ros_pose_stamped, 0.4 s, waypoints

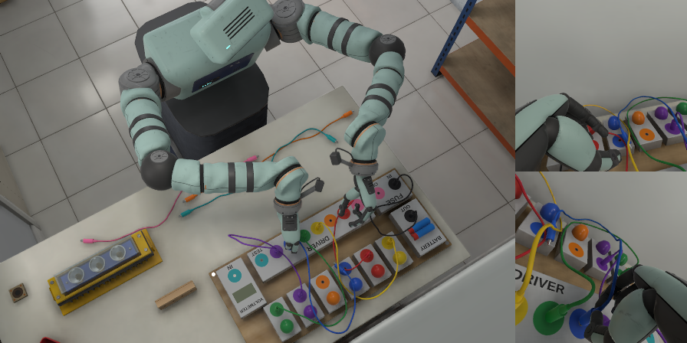R 678 -86 910, 5 -3 -100, 86 -50 5, 0, tips 15 30 90, 16 46 92, 6 37 55. L 716 40 1003, 11 -62 -78, -99 -17 0, 11, tips 13 -23 104, 13 -56 105, 5 -37 62. Base. Camera 945 -320 2180, -34 19 -92, 50 86 -1
right_pose: {position: {x: 0.6779, y: -0.0861, z: 0.9096}, orientation: {x: 0.866, y: 0.499, z: 0.013, w: 0.024}}
right_gripper: {position: 0.0000}
right_thumb: {thumb_x: 0.0149, thumb_y: 0.0303, thumb_z: 0.0903}
right_index: {index_x: 0.0164, index_y: 0.0456, index_z: 0.0918}
right_middle: {middle_x: 0.0055, middle_y: 0.0365, middle_z: 0.0551}
left_pose: {position: {x: 0.7156, y: 0.0401, z: 1.0027}, orientation: {x: 0.721, y: -0.607, z: 0.256, w: 0.215}}
left_gripper: {position: 0.0107}
left_thumb: {thumb_x: 0.0129, thumb_y: -0.0230, thumb_z: 0.1039}
left_index: {index_x: 0.0128, index_y: -0.0557, index_z: 0.1051}
left_middle: {middle_x: 0.0051, middle_y: -0.0370, middle_z: 0.0621}
base: {forward: 0.0000, left: 0.0000, turn_left: 0.000}

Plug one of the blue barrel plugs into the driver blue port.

right_pose: {position: {x: 0.6761, y: -0.0910, z: 0.8923}, orientation: {x: 0.866, y: 0.500, z: 0.012, w: 0.024}}
right_gripper: {position: 0.0005}
right_thumb: {thumb_x: 0.0159, thumb_y: 0.0372, thumb_z: 0.0874}
right_index: {index_x: 0.0172, index_y: 0.0395, index_z: 0.0888}
right_middle: {middle_x: 0.0055, middle_y: 0.0375, middle_z: 0.0531}
left_pose: {position: {x: 0.7153, y: 0.0401, z: 1.0027}, orientation: {x: 0.721, y: -0.607, z: 0.256, w: 0.215}}
left_gripper: {position: 0.0104}
left_thumb: {thumb_x: 0.0129, thumb_y: -0.0237, thumb_z: 0.1042}
left_index: {index_x: 0.0127, index_y: -0.0560, index_z: 0.1052}
left_middle: {middle_x: 0.0049, middle_y: -0.0362, middle_z: 0.0627}
